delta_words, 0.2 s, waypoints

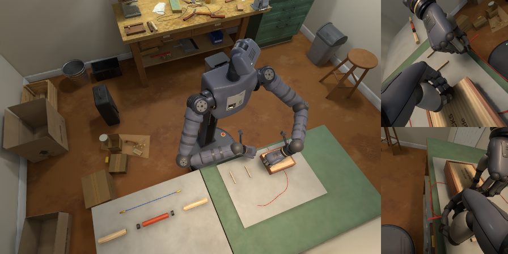R 381 1265 549, 4 94 34, 99 0 -13, 0, tips 17 42 107, 19 51 108, 6 45 63, -10 43 56, -22 42 51. L 494 1248 470, 2 100 0, 96 -2 27, 8, tips 14 -34 124, 20 -58 125, 4 -57 125, -12 -56 121, -28 -55 109. Base. Camera 2170, 0 87 50, 100 0 0

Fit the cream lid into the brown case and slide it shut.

R right 1 up 1 away 1 tipaway 0 open 1t504521484i504482486m500500501r500500500l500500500 L down 2 away 1 tipaway 0 close 8t502474489i500517493m501506497r500503499l500500500 B500500500
